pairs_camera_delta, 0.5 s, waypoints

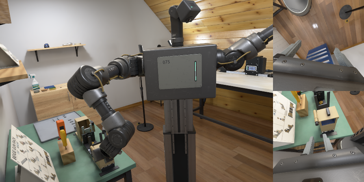R -165 308 896, -34 48 81, 85 -22 49, 30. L 700 -1 679, 9 96 27, 99 -5 -15, 110. Base. Camera 1527, -9 -96 -27

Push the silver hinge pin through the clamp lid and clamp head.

R: position x=+26 y=-17 z=-51 rotation rx=+0.0 ry=+0.0 rz=+0.0 | L: position x=+0 y=+0 z=-1 | base forward=+0 left=+0 turn_left=+0.0
